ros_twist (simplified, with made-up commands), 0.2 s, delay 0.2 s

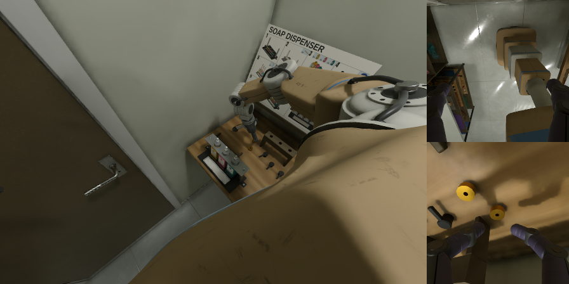R 319 -549 908, -21 -34 -92, 86 -51 -1, 34, tips 0 -26 146, 0 25 146. L 333 230 1363, -18 0 -98, 0 -100 0, 126, tips 0 75 146, 0 -74 147. Base. Head -40 55. Camera 72 -48 1584, 44 -37 -82, -64 -77 0

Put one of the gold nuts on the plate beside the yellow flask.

right_twist: {linear: {x: -0.007, y: -0.004, z: -0.023}, angular: {x: -0.01, y: -0.01, z: 0.02}}
right_gripper: {position: 0.036}
right_thumb: {thumb_x: 0.000, thumb_y: 0.000, thumb_z: 0.000}
right_index: {index_x: 0.000, index_y: 0.000, index_z: 0.000}
left_twist: {linear: {x: -0.002, y: -0.002, z: 0.001}, angular: {x: 0.00, y: 0.00, z: 0.00}}
left_gripper: {position: 0.126}
left_thumb: {thumb_x: 0.000, thumb_y: 0.000, thumb_z: 0.000}
left_index: {index_x: 0.000, index_y: 0.000, index_z: 0.000}
cmd_vel: {linear: {x: 0.000, y: 0.000}, angular: {z: 0.00}}
head: {pan: 0.00, tilt: 0.00}
